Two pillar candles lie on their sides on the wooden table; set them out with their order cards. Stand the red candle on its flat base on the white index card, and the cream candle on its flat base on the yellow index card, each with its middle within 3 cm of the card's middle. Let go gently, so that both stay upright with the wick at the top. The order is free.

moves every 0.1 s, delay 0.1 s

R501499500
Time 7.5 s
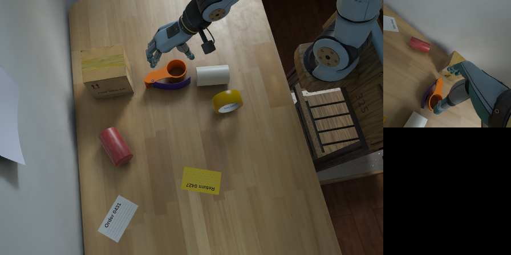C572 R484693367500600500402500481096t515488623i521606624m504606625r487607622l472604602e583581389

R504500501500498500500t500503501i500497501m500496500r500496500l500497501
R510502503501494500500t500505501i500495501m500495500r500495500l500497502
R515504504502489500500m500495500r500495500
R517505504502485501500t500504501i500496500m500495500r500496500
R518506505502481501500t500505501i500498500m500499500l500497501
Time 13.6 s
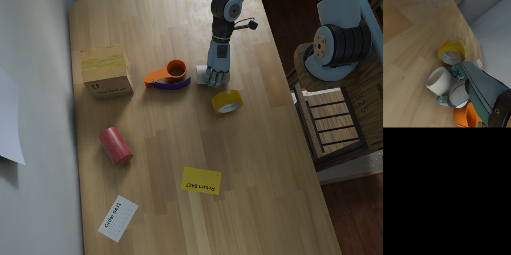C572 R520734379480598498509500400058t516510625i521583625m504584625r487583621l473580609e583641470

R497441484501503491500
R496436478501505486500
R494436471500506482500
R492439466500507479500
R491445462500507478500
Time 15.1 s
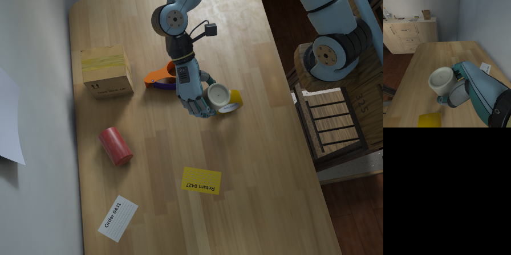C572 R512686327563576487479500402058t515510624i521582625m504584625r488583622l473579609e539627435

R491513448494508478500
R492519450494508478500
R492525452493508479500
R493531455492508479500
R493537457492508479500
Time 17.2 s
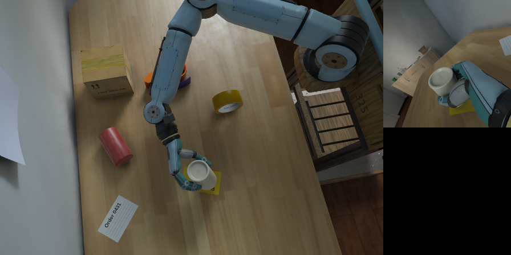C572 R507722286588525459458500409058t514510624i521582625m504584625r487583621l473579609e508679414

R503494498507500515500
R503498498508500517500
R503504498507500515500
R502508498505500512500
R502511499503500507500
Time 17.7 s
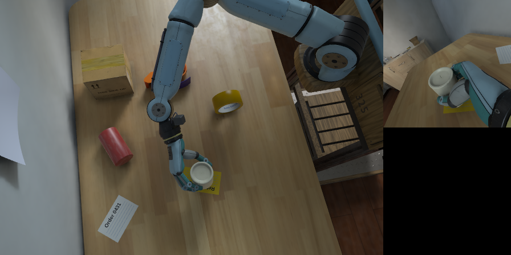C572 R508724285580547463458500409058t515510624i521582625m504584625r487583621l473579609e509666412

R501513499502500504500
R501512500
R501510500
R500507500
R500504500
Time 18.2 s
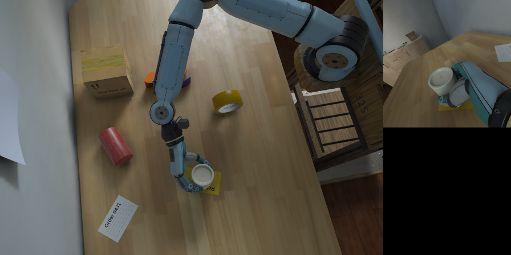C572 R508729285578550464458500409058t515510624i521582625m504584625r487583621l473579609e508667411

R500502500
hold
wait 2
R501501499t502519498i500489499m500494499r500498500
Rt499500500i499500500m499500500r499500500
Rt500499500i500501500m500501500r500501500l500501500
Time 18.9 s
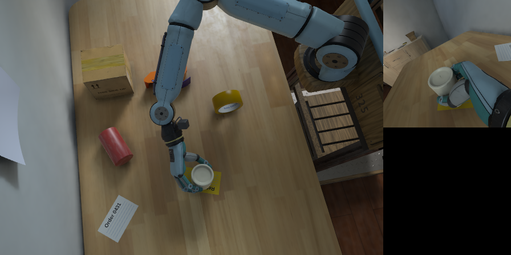C572 R507730285578550463458499409060t516508624i521582625m505584625r487583621l473579609e508668411

hold
Rt500501500i500501500m500501500r500502500l500502500
Ri500501500m500501500l500502500
Rt499497500i500505500m500505500r500505500l500506500
R501499500t499494499i500508500m500508500r500508500l500511499
Rt499490499i500510500m500511500r500510500l500513498
Rt499491500i500510500m500511500r500510500l500511497
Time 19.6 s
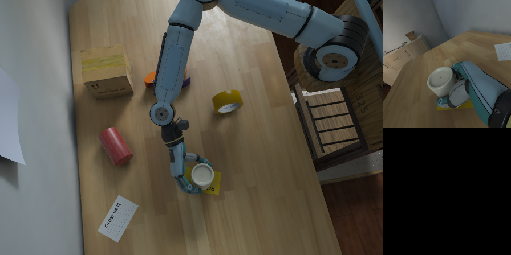C572 R507730285578550464458500409073t515502624i521590625m504591625r487590621l472589609e508668411

Rt500494500r500508500l500507497
Rm500503500r500504500
Rm500499500
hold
hold
hold
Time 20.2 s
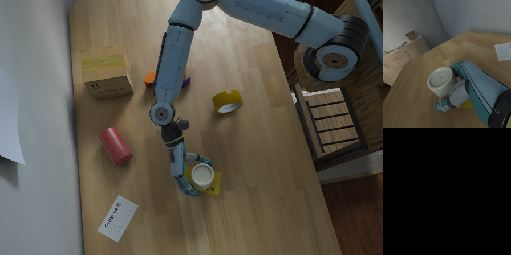C572 R507730285578550464458500409089t515495624i521598625m504599625r487599621l473596607e508668411

R496492502
R490485505
R481475509
R475469513500501501500
R465467517502504504500
R457468521504507507500
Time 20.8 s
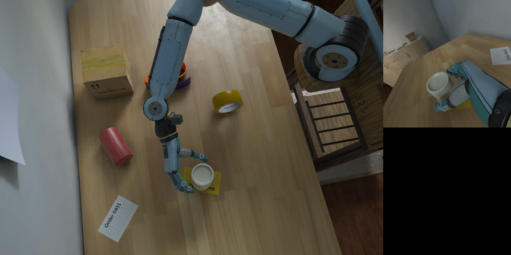C572 R500722288578551463457499410089t515495624i521598625m504599625r487599621l473596607e510662412

R450473524506510510500
R447478525506511511500
R445483525507512511500
R444486525507512511500e507479499
R443489525508511511500e505482496
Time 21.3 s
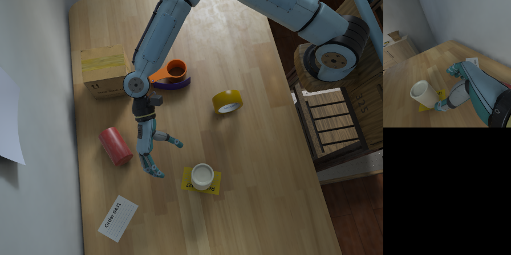C572 R477713298563565457444500417089t515495624i521598625m504599625r487599621l473596607e515648414

R443493525508511510500
R444496524509511510500
R444499523509512510500
R445503523511513511500
R447507522511514511500
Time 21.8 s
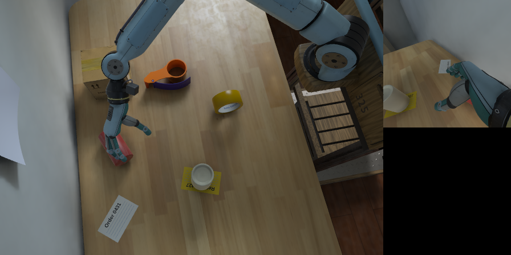C572 R451712308545578457431500428089t515495624i521598625m504599625r487599621l473596607e515643409

R455511517512514511500
R465514513511513509500
R478518506509510507500
R486519504507507506500
R494514501
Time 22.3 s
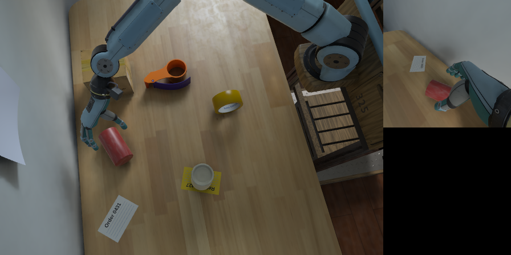C572 R434718315527589463419500442089t515495624i521598625m504599625r487599621l473596607e514638401

hold
hold
hold
R502514497
R503529495
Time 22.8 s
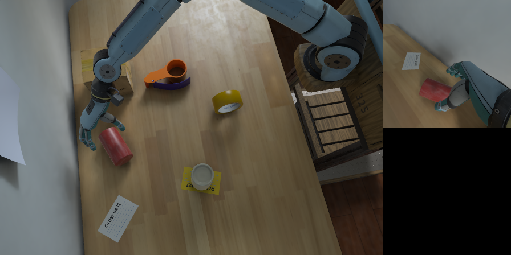C572 R432722315524591465418500443089t515495624i521598625m504599625r487599621l473596607e514639400

R504540493
R505539494500501500500
R505531495
R504523496
R502512498
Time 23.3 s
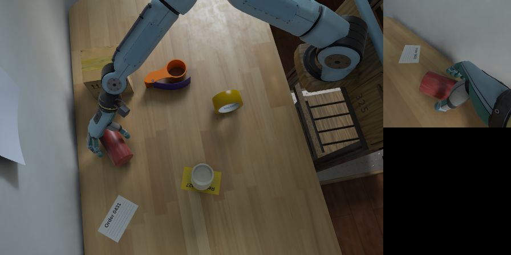C572 R434737313524591465417500444089t515495624i521598625m504599625r487599621l473596607e510647399

R501505499
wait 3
Rt500504500i500497500m500498500r500498500l500498501
Rt500508500i500493500m500495500r500494500l500495502
Rt500510500i500491500m500491500r500491500l500492502
Rt500511500i500490500m500490500r500490500l500490502
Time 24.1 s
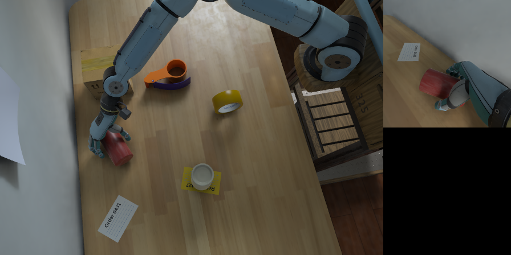C572 R434739313524591465417500444079t515500624i521593625m504595625r487595621l473592608e510648399

Rt500511500i500489500m500489500r500489500l500490501
Rt500507500i500489500m500489500r500489500l500492500
Rt499500500i500499500m500489500r500489500l500502500
Rt499503500i500499500m500501500r500496500l500501500
Rt500519500i500494500m500500499r500499500l500500499
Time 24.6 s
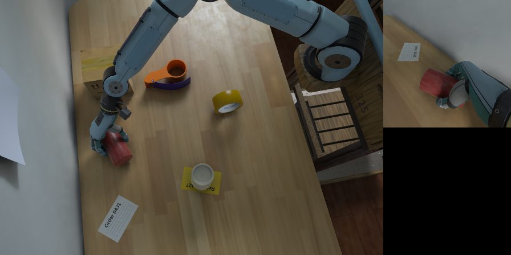C572 R434739313524591465417500444064t516504624i521584625m504581626r487580622l473584609e510648399

Rt501534496i500486499m500497499r501498500l500499500
R501497499t502541493i499480498m500492499r501496500l500498500
R501489498501500500500t502538492m500491498l500496501
R501480495502500501500t502537492i499477497m500489498l500497500
R502472490507500504500r500494499
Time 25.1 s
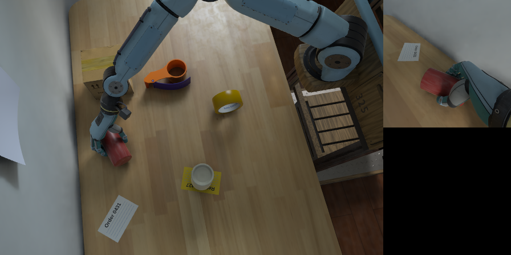C572 R434738312524591465417500444059t516510624i521584625m504583625r487582622l472582609e510646398

R503468485511500508500t501536492m500489498
R504469479516499511500l500497500
R505472477518500513500
R505476473520500513500
R506479471520500513500m501490498l501497500
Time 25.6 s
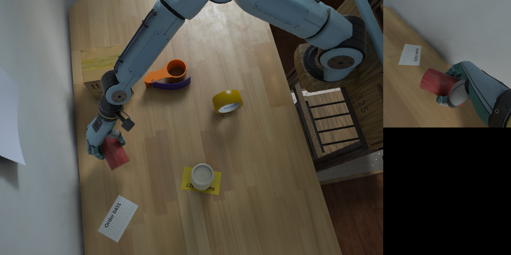C572 R435727306512598483417500444059t517510625i520584625m503583625r487581622l472581609e518626376

R505481468520500514500
R506483466520500514500t499537491
R506485464520500514500
R506487463520500514500
R506489462521500514500
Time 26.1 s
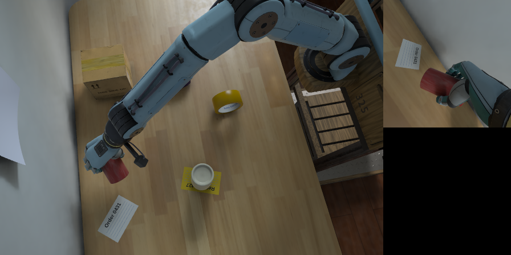C572 R436721293492599512417500444059t517510624i520584625m504583625r487581621l473580609e533616339

R506491461521500514500
R506494460521500514500
R506496461520500514500t498537492l500498501
R506499461521500514500
R505501462521500514500e532543442
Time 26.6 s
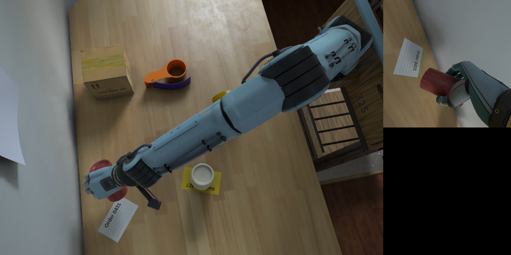C572 R438718278473588540417500444059t517510624i520584625m504583625r487581621l473581609e551626306

R505504464521500514500
R505505466520500514500t497537492i500478497l500499500
R506507468520499514500
R505508470520499513500
R505510473519500513500
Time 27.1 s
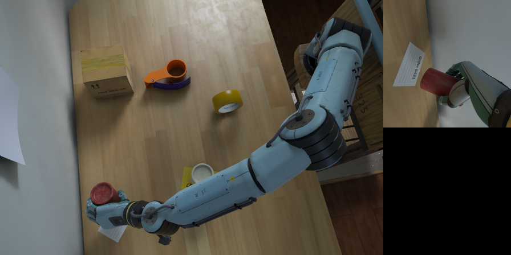C572 R439720263457565563417500444059t516510624i521583626m504583625r487581621l473581609e561647287

R504510477517500512500
R504512480514500509500
R503513483510500506500
R502510489
R501504495502500502500
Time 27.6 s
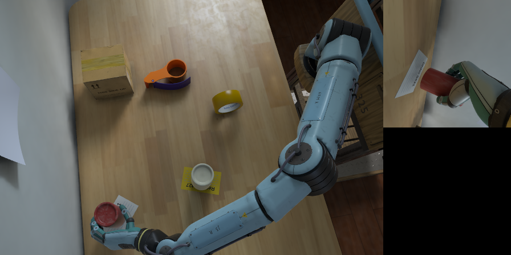C572 R440725254450544575417500444059t516509624i521583626m504583625r487581621l473581609e563665281

hold
hold
R501498501
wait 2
R501497502
hold
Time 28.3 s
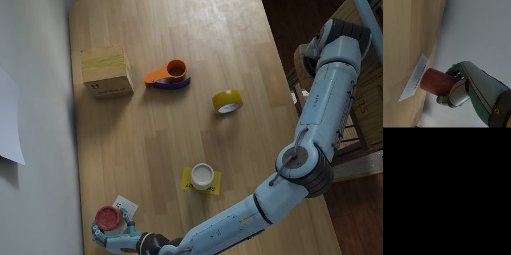C572 R441726253449542575417500444059t516509624i521583626m504583625r487581621l473581609e563665280

R500497502t497537492r501495500
hold
hold
hold
R502503502500500499500
R501508503500500497500
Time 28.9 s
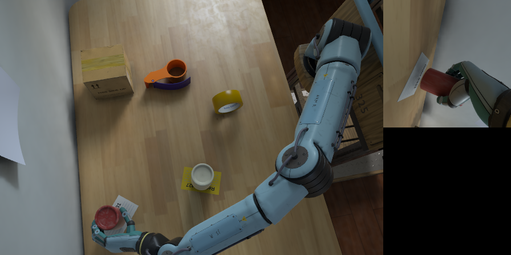C572 R440726253449542575417500444059t515509624i521583626m504583625r487581622l473582609e563665280

R501512503501500496500
R501512503
R502511501500500498500
R501509501
R500505500
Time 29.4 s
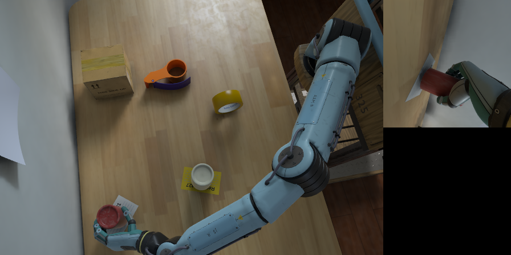C572 R441731254451544575417504444059t515509624i521583626m504583625r487581622l473582609e561667281

R501503501
hold
R501501501
hold
hold
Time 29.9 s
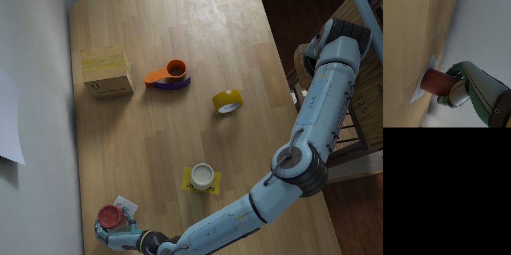C572 R441733254451544575417504444059t515509624i521583626m504583625r487581622l472582609e561668281

R501500501
Rt499528495i500484498m501493499r501496499
Rt499510500i500495500m500498500r500499500l500499500
Rt500499500i500501500m500501500r500501500l500501500
hold
Ri500501500m500501500r500501500l500501500
R501500501t500501500m500501500r500501500l500501500
Rt500499500i500502500m500503500r500503500l501501500
Rt500494500i500506500m500507500r500507500l500508499
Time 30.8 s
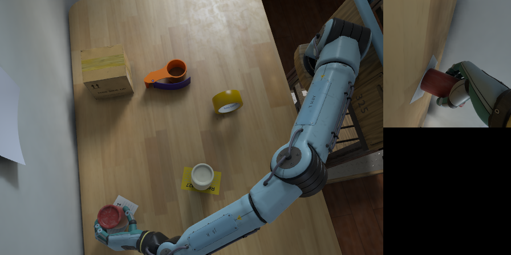C572 R441733254451544575417504444065t514506624i520586625m504585625r487584622l472584609e561668281

Rt501492500i501511500m500509500r500509500l500510498
Rt501491500i500511500m500510500r500511500l500511497
Rt501493500i500509500m500509500r501509500l500508497
Rt500497500i500503500m500505500
R501497500i500499500m500501500
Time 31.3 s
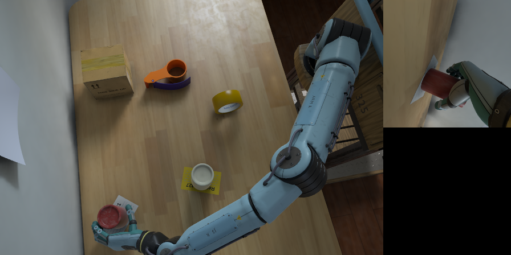C572 R441733254451544575417504444089t515495624i521600626m504598625r487597622l472597606e561668281

R504492496
R507485491
R511476485
R514468480
R516459477
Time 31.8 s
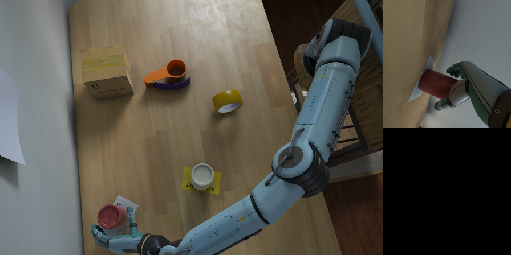C572 R443728251451544575417504444088t515495624i521598626m504598625r488598622l472598605e562665281

R516452477
R515449480
R513452483
R511460486
R509469488
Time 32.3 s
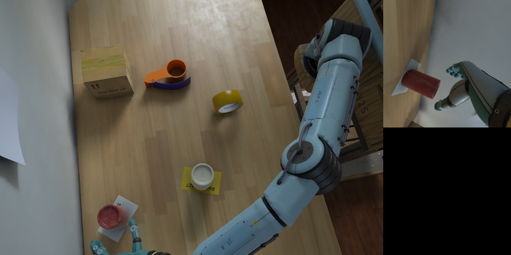C572 R449709242451544575417504444088t515495624i521598626m504598625r488598622l472598605e565657282

R506481493
R503490497
hold
hold
hold
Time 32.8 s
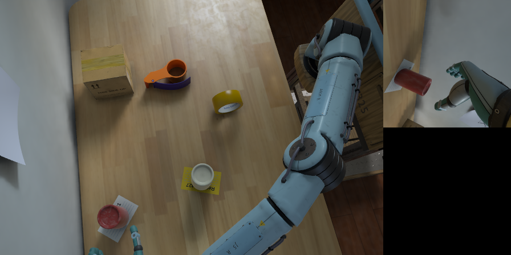C572 R451703239451544575417504444088t515495624i521598626m504598625r488598622l472598605e565655282

hold
hold
hold
hold
hold
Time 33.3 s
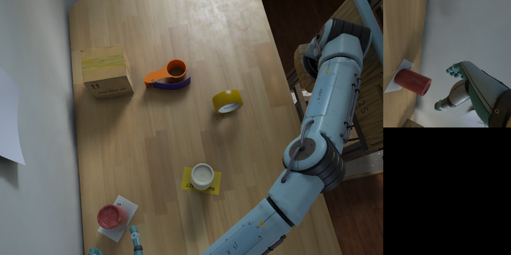C572 R451703239451544575417504444088t515495624i521598626m504598625r488598622l472598605e565655282

hold
hold
hold
hold
hold
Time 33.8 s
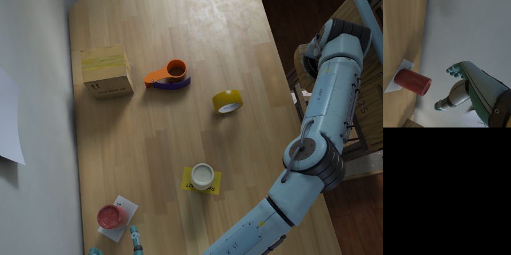C572 R451703239451544575417504444088t515495624i521598626m504598625r488598622l472598605e565655282

done
